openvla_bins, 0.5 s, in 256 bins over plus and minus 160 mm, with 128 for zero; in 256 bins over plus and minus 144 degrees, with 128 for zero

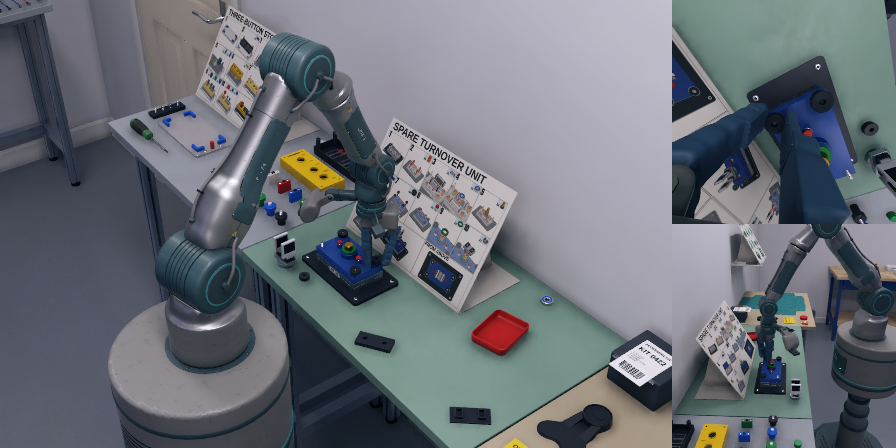R 82 81 2103, 2 81 58, -99 -6 12, 22. Base. Camera 2218, -2 -81 -58

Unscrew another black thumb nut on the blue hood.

133 132 121 127 81 95 1 128 128 128
